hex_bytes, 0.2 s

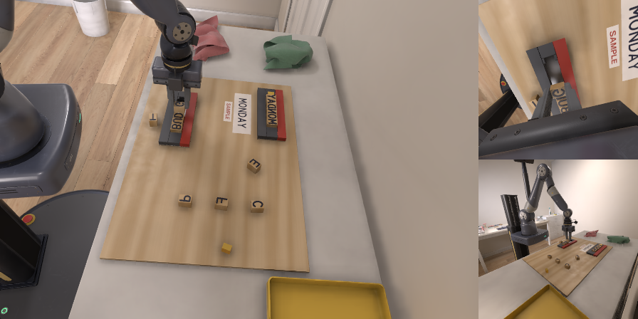R -96 586 625, 0 100 1, 100 0 -3, 27. Camera 647, 8 79 61, 99 -10 0

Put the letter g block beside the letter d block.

7FC7FA8397F57FB801D3E
